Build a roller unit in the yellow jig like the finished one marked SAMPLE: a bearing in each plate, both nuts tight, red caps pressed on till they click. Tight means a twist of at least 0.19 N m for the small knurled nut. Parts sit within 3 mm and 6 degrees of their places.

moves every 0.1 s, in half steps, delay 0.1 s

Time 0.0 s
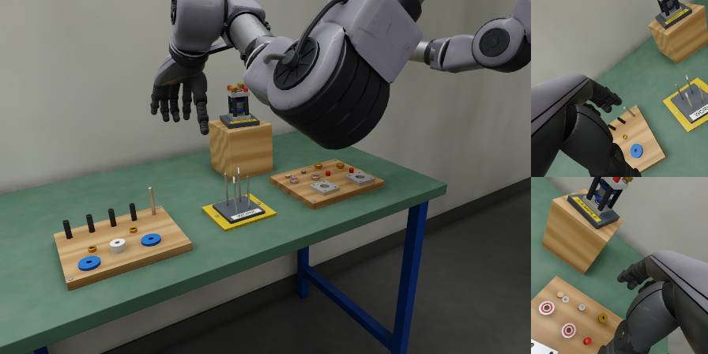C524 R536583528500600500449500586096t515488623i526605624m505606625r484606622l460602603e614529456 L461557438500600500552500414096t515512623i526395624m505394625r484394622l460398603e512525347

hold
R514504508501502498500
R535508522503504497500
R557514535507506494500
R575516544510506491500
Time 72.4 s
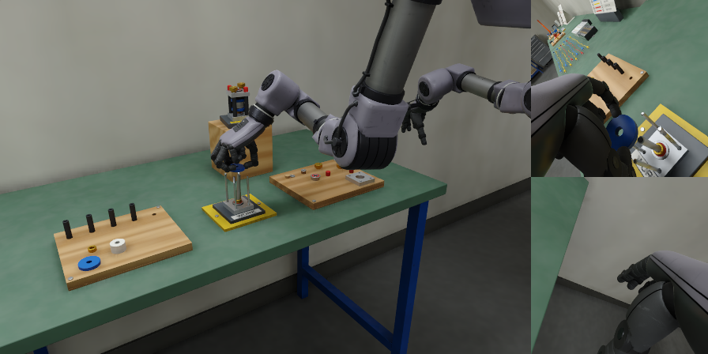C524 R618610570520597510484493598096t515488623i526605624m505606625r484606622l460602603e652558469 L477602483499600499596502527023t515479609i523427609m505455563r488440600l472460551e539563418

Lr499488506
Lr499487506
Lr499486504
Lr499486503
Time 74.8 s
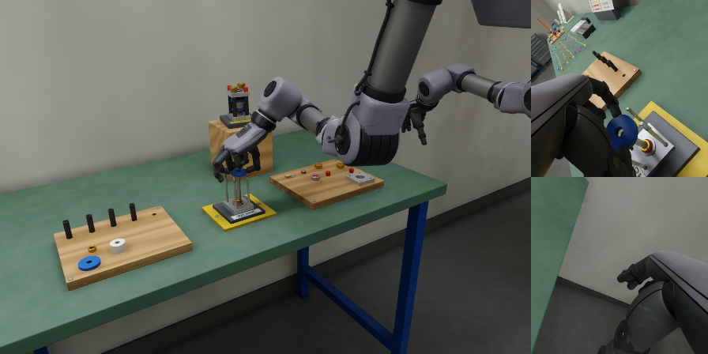C524 R618610570520597510484493598096t515488623i526605624m505606625r484606622l460602603e652558469 L479606487498600500596502528023t515479609i523427609m505455563r484401612l472460551e541563421

L496510499
L494510500
L494508500
L494508500
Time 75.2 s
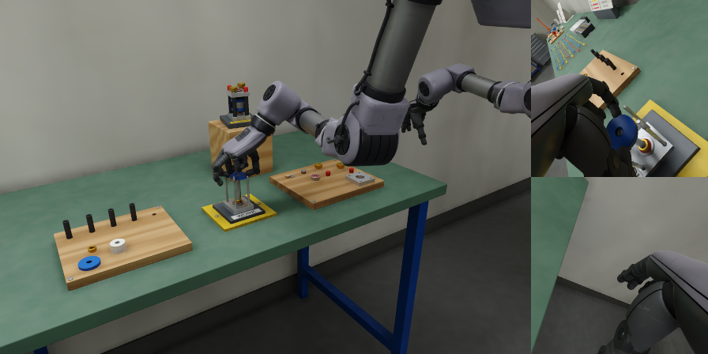C524 R618610570520597510484493598096t515488623i526605624m505606625r484606622l460602603e652558469 L478609487498600500596502528023t515479609i523427609m505455563r484401612l472460551e540563421

hold
hold
hold
L500524500
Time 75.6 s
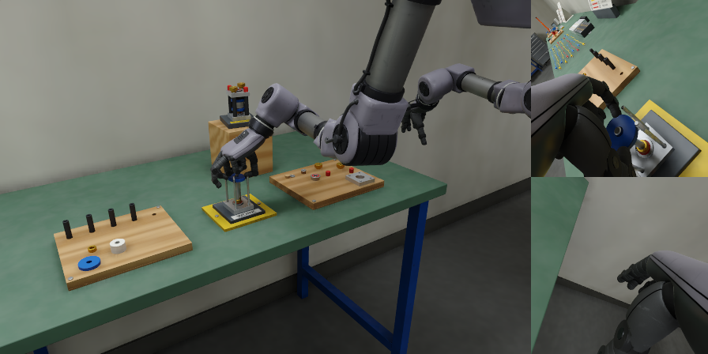C524 R618610570520597510484493598096t515488623i526605624m505606625r484606622l460602603e652558469 L477610487498600500596502528023t515479609i523427609m505455563r484401612l472460551e540563421

L498548499
L501554498
L500544500
L500528500
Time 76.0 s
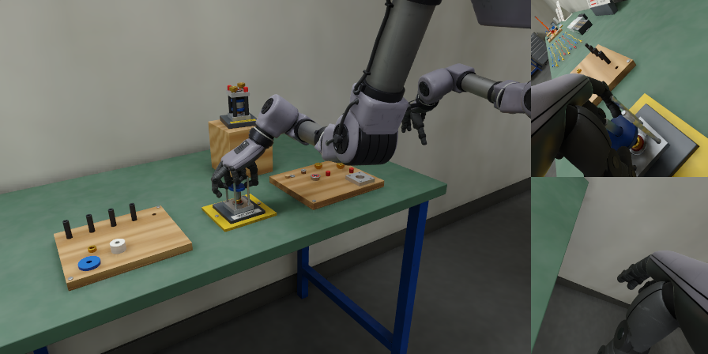C524 R618610570520597510484493598096t515488623i526605624m505606625r484606622l460602603e652558469 L477618487498600500596502528023t515479609i523427609m505455563r484401612l472460551e540563422

hold
hold
hold
Lt499505506i500501500r501506505
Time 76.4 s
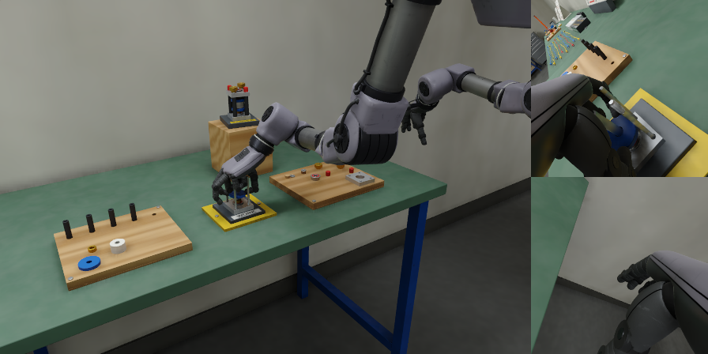C524 R618610570520597510484493598096t515488623i526605624m505606625r484606622l460602603e652558469 L477621487498600500596502528023t515479609i523427609m505455563r484401612l472460551e540562422

Lt499506506
Lt499506506r501506505
Lt499503504i500499500r501507504
Lt499501503r500504504
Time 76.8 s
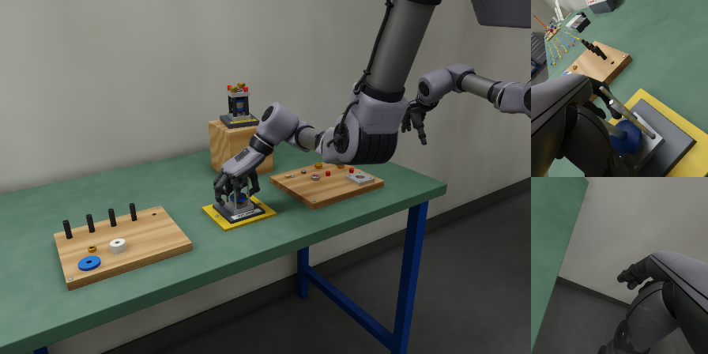C524 R618610570520597510484493598096t515488623i526605624m505606625r484606622l460602603e652558469 L477621487498600500596502528029t514485615i523428609m505455563r485407618l472460551e540562422

Lt499500503r500501503
Lt500501502r500499501
Lt500502502
Lt500502502
hold
Lt499502501
Lt499502501
L500496500
L498476499t500502501
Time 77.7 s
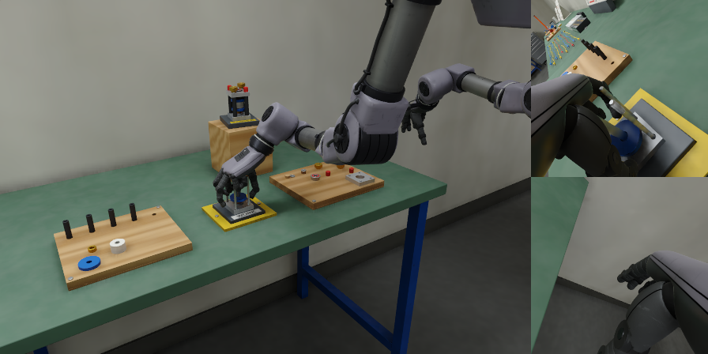C524 R618610570520597510484493598096t515488623i526605624m505606625r484606622l460602603e652558469 L477621487498600500596502528033t512489621i523427609m505455563r485409622l472460551e540562422

L498452499498500499500
L498428499t500501501
L499410502t500501501
L499412502t500501501
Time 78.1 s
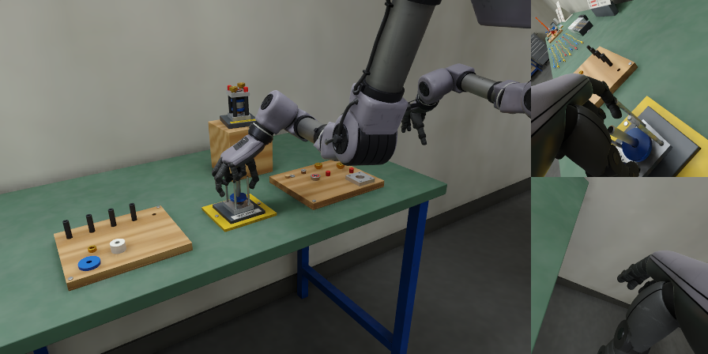C524 R618610570520598510484493598096t515488623i526605624m505606625r484606622l460602603e652558469 L477611487498600500596502528035t512491622i523427609m505455563r485409622l472460551e539563421

L500426500t500502501
L500458500
Lt499502500
Lt499502500
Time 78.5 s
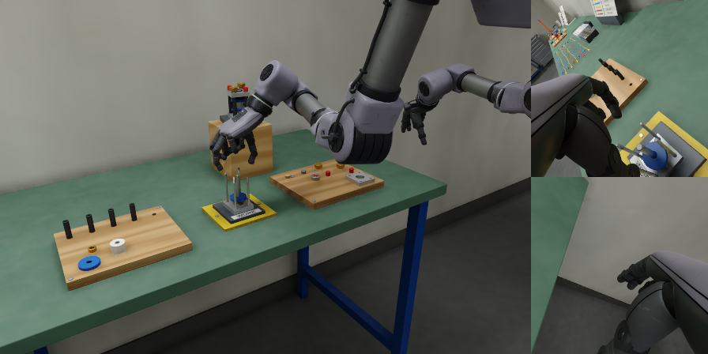C524 R618610570520598510484493598096t515488623i526605624m505606625r484606622l460602603e652558469 L477596487498600499596502528037t512493623i523427609m505455563r485409622l472460551e538562422

hold
L500500500t501501500i500498500m500501503r502524494l500501502
Lt502500499i500494502m500500506r504546473l500501504
Lt503501501i501491507m500500506r503542464l500501505
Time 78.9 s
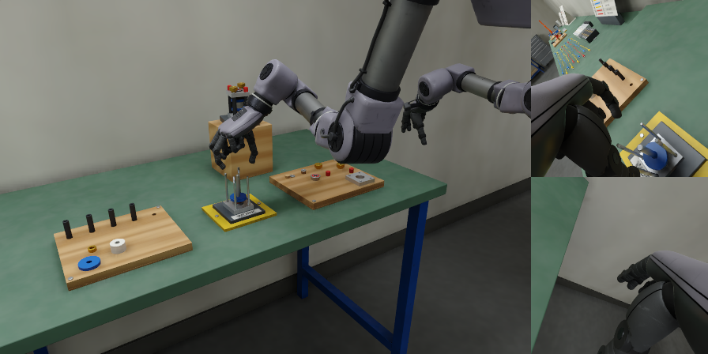C524 R618610570520597510484493598096t515488623i526605624m505606625r484606622l460602603e652558469 L477596487499600499596502528039t512495623i523426609m505456565r487426618l472461552e538562422

Lt503504501i501490510m500500506r501522464l500501505
Lt502508501i501490512m500501505r500508475l500501504
Lt501510501i501491509m500501504r500503488l500501503
Lt500510500i500492505r500501491
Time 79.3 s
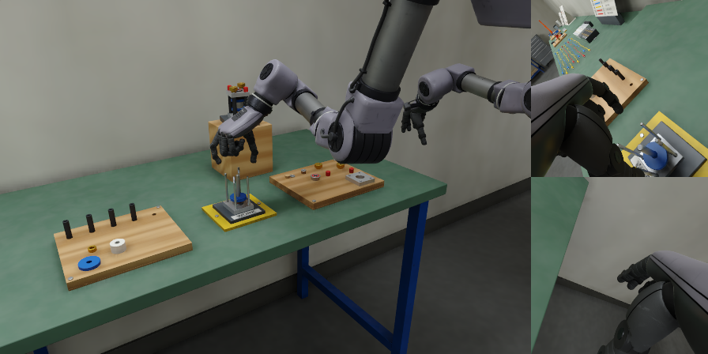C524 R618610570520597510484493598096t515488623i526605624m505606625r484606622l460602603e652558469 L477596487499600499596502528052t515501624i524411623m505457572r489460574l473462558e538562422

Lt500508499i501491502r500500494l500500501
Lt500506499r500500495
Li501491499r500500498
hold
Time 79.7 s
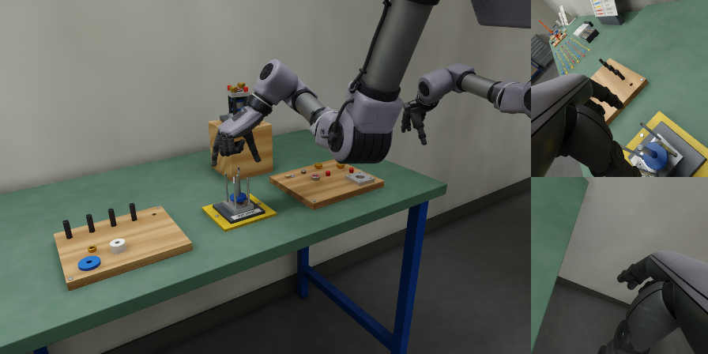C524 R618610570520597510484493598096t515488623i526605624m505606625r484606622l460602603e652558469 L477596487499600499596502528068t515511623i525401626m505457574r489460567l473462559e538562422

hold
L479496483t500497501i499505501
L455492466t500493501i499510501
L432498449t500490501i499511500
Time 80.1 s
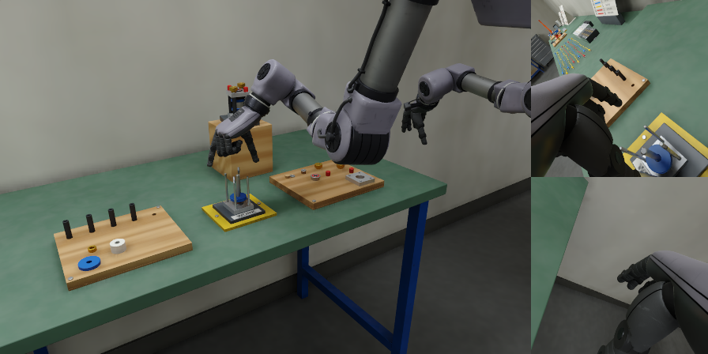C524 R618610570520597510484493598096t515488623i526605624m505606625r484606622l460602603e652558469 L474596485499600499596502528067t515511623i525399626m505457574r489460567l473462559e536562421

L419508437t500489500i499510498
L413516431t500490498i499509494
L413518431t500490492i499510489
L416522434t500490488i499509487
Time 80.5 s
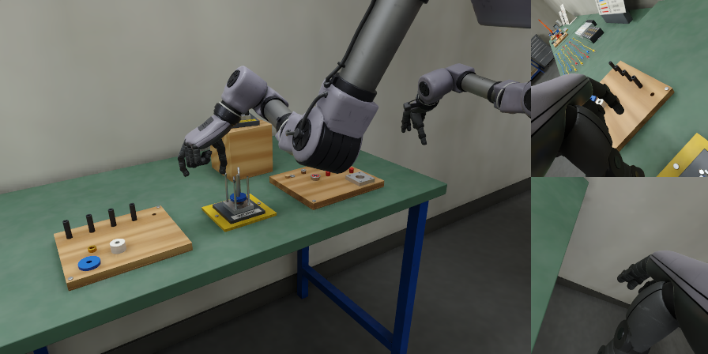C524 R618610570520598510484493598096t515488623i526605624m505606625r484606622l460602603e652558469 L456598471499600499596501528045t515496623i524415621m505457574r489460567l473462559e521559407

L416524434t500490487i499509491
L416528434503500499500t501490491i500504495
L418530435t500496496i499504499
L418532435t500497499i500503500
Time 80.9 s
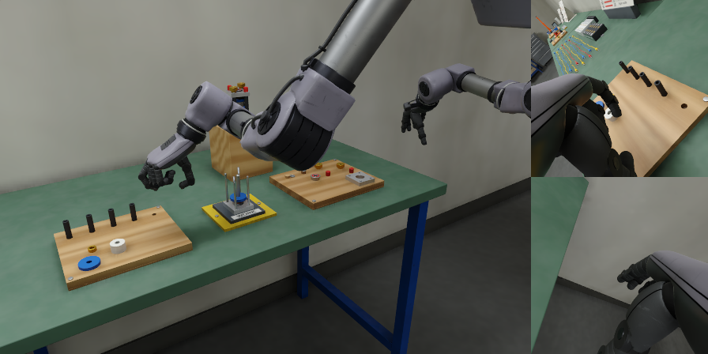C524 R618610570520598510484493598096t515488623i526605624m505606625r484606622l460602603e652558469 L438604457500600500596500528027t516483609i523425610m505457574r489460567l473462559e507551394

L419536437t500497500i500502500r500500499
L423542439500502500500t501492499i500505498m500500499r500499498l500500499
L426548442t500498500i500501500m500500501r500499500l500500501
L444548455i500499500r500500501l500500501
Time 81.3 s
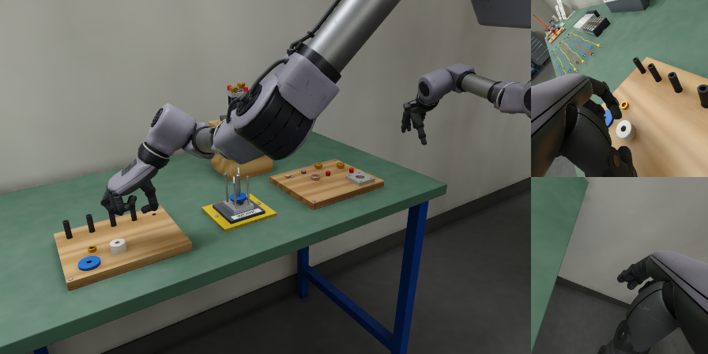C524 R618610570520598510484493598096t515488623i526605624m505606625r484606622l460602603e652558469 L421612443500600500596500527019t516477608i523429609m505457573r489460565l473462559e499544390

L467544475
L487530489i500499500
Lt500501500
hold
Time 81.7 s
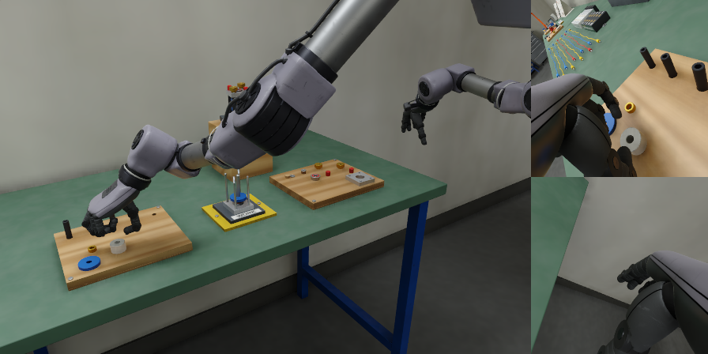C524 R618610570520597510484493598096t515488623i526605624m505606625r484606622l460602603e652558469 L414620438500600500596500527022t516479609i523427609m505457575r489460566l473462560e499544395

hold
L500516500
L500530500500498500500
L502534501
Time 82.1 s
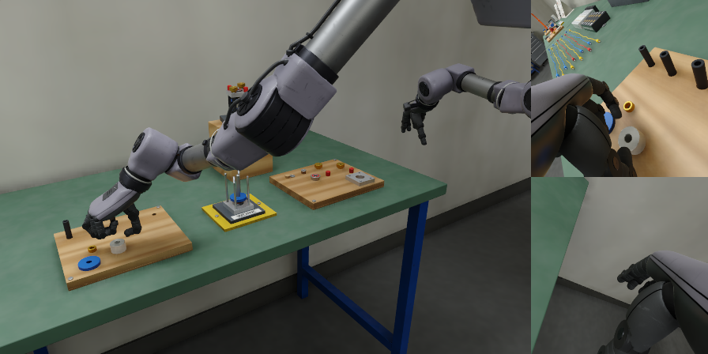C524 R618610570520597510484493598096t515488623i526605624m505606625r484606622l460602603e652558469 L414622437500600500596500528023t516480609i523427609m505457575r489460566l473462560e499545396

L501530503
L500516500
hold
hold
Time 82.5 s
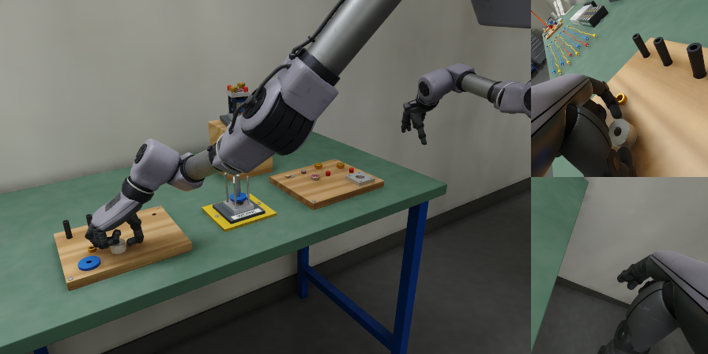C524 R618610570520597510484493598096t515488623i526605624m505606625r484606622l460602603e652558469 L414627438500600500596500528023t516480609i523427609m505457575r489460566l473462560e501547402

hold
Lt500498500i500501500
Lt500495500i500505500
Lt500495500
Li500505500
Lt500501500i500500501
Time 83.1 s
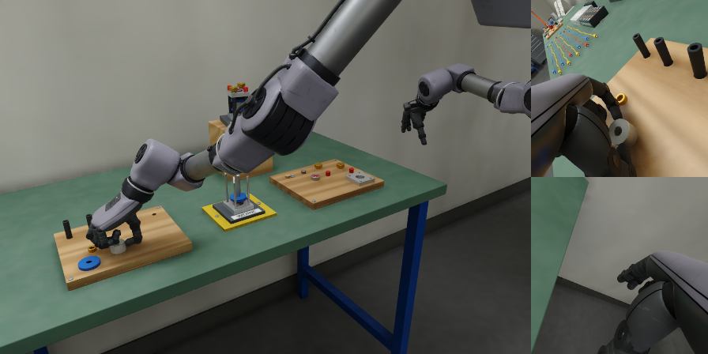C524 R618610570520597510484493598096t515488623i526605624m505606625r484606622l460602603e652558469 L414627438500600500596500528017t516476609i523431609m505457575r489460566l473462560e501547401

Lt500494497i499508496m500500498r500500498l500500498
L500502500t502484493i499517491m500500497r500500497
Lt503477490i498522487m500500497r500500497l500500497
L500498500m500500497r500500497
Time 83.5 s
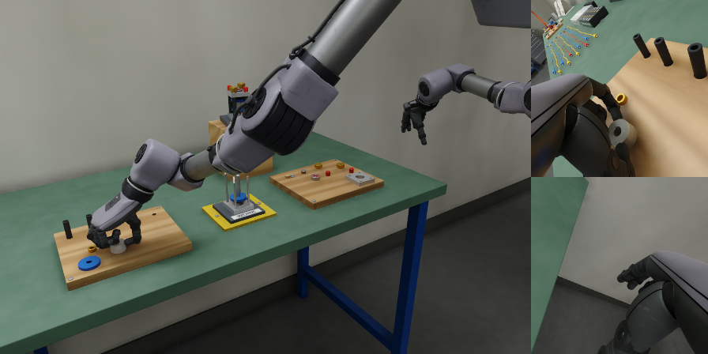C524 R618610570520597510484493598096t515488623i526605624m505606625r484606622l460602603e652558469 L414627438500600500596500528015t515475608i523434609m505457573r489460565l473462558e501547401

L500490500t504476490i498522488m500500497r500500497l500500498
L498482499t504477490m500500497r500500497l500500498
L498476499t504478491i498521488m500500497r500500497l500500498
L500474500t504480492i498520489m500500497r500499497l500500498
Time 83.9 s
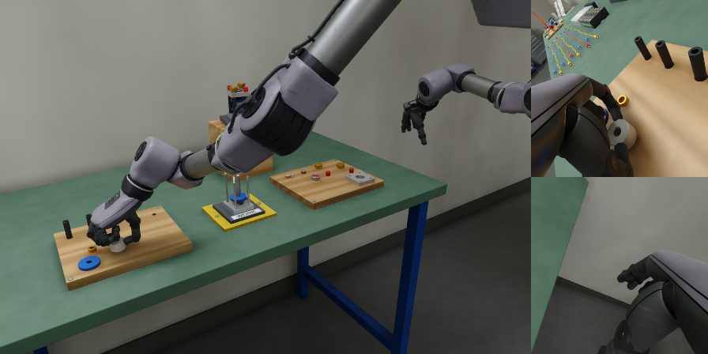C524 R618610570520597510484493598096t515488623i526605624m505606625r484606622l460602603e652558469 L414625438500600500596500528014t514474608i523434609m505457569r489460561l473462556e501546400

L500482500t505482492i499519490m500500497r500499497l500499498
Lt505483493i499517491m500500497l500499498
Lt504484494r500499498l500499498
Lt503485494i499516492m500499498l500499498
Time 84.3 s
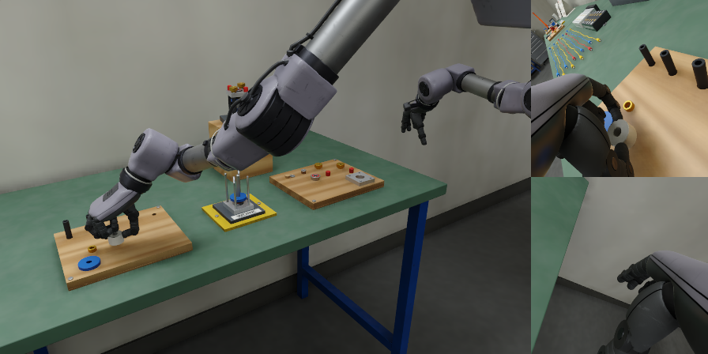C524 R618610570520598510484493598096t515488623i526605624m505606625r484606622l460602603e652558469 L414621438500600500596500528014t515474608i523434610m505457565r488459557l473461553e500545396

Li499515492r500503505
Lr500501508
Lr500500508
Lr500499509
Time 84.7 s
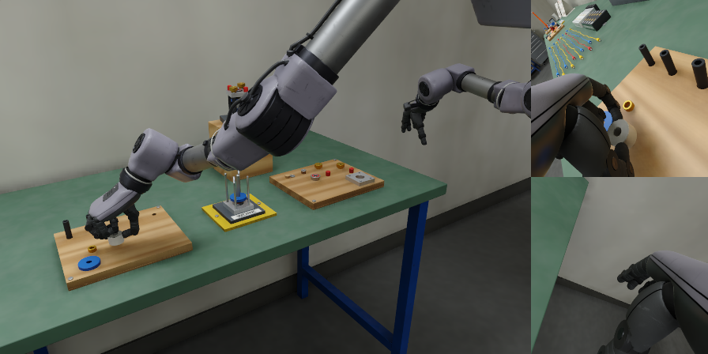C524 R618610570520597510484493598096t515488623i526605624m505606625r484606622l460602603e652558469 L414621438500600500596500528015t515474608i523434610m505456563r489460563l472460551e500545397

Lr500499509
Lr500498509
Lr500497509
Lr500496509
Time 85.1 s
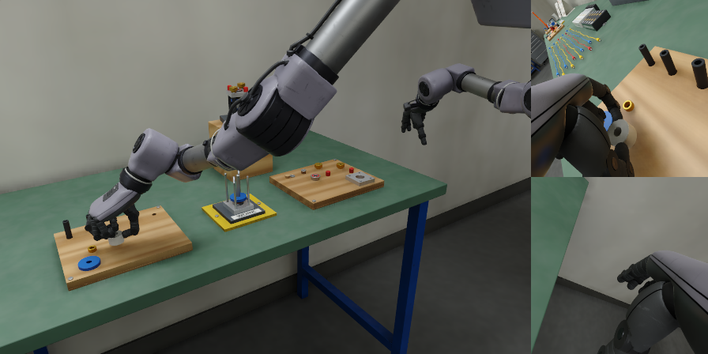C524 R618610570520597510484493598096t515488623i526605624m505606625r484606622l460602603e652558469 L414621438500600500596500528015t515474608i523434610m505456563r489458574l472460551e500545397

Lr500495509
Lr500494509
Lr500494509
Lr500493509
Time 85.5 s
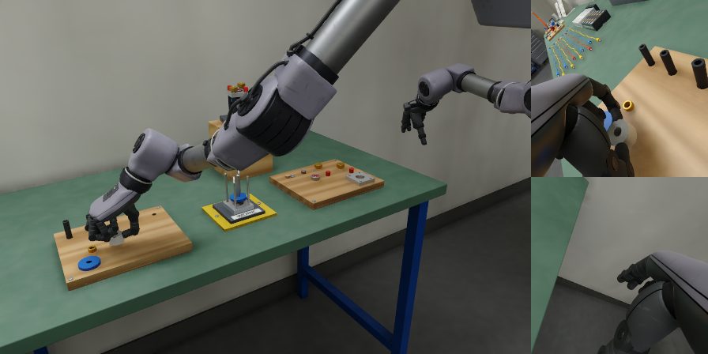C524 R618610570520597510484493598096t515488623i526605624m505606625r484606622l460602603e652558469 L414621438500600500596500528015t515474608i523434610m505456563r488452586l472460551e500545397

Lr499492508
L504498501r499491508
L517484513
L533468525
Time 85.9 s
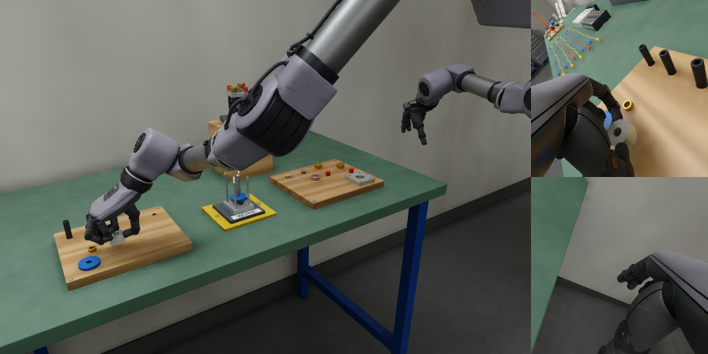C524 R618610570520597510484493598096t515488623i526605624m505606625r484606622l460602603e652558469 L415621438500600500596500528015t515474608i523434610m505456563r488442597l472460551e500545396

L553458541
L570456552
L578458559
L578462559
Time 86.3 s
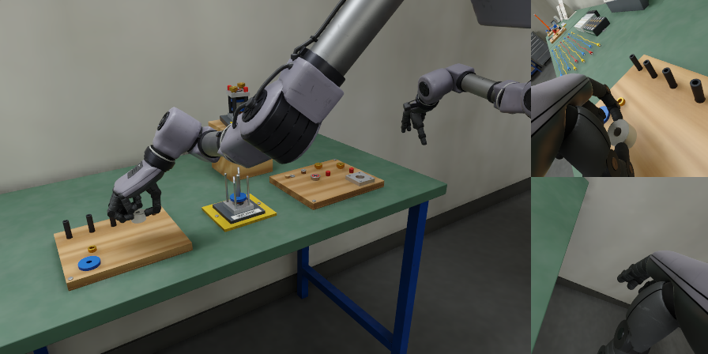C524 R618610570520597510484493598096t515488623i526605624m505606625r484606622l460602603e652558469 L427612447499600500596501528015t515474608i523434610m505456563r488440599l472460551e502546391

L579464562
L581466563
L581468563
L583468563
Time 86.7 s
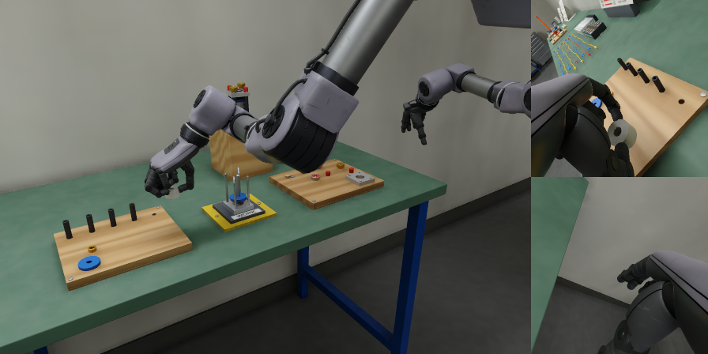C524 R618610570520597510484493598096t515488623i526605624m505606625r484606622l460602603e652558469 L444604460499600500596501528015t515474608i523434610m505456563r488440599l472460551e509552395

L583472563
L583476563
L584480566
L583488563
